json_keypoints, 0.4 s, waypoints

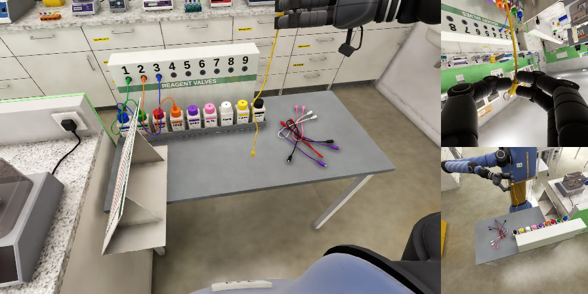R 586 -275 1342, 64 73 -25, -66 69 30, 5, tips 0 -15 158, 15 12 160, -15 13 161. Base. Camera 127 -28 1508, 62 -16 -77, -25 -97 -1
{"arm": {"points": [509.3, -362.5, 1371.7, 594.8, -284.1, 1338.5, 578.1, -266.7, 1346.1], "thumb": [0.0, -15.3, 158.4], "index": [15.2, 11.9, 160.1], "middle": [-15.2, 12.8, 160.6]}, "base": [0.0, 0.0, 0.000]}

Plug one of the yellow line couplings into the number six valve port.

{"arm": {"points": [509.3, -362.5, 1371.8, 593.1, -282.3, 1339.3, 579.8, -268.5, 1345.4], "thumb": [0.0, -6.2, 153.3], "index": [15.2, 4.8, 156.1], "middle": [-15.2, 4.6, 156.5]}, "base": [0.0, 0.1, 0.001]}
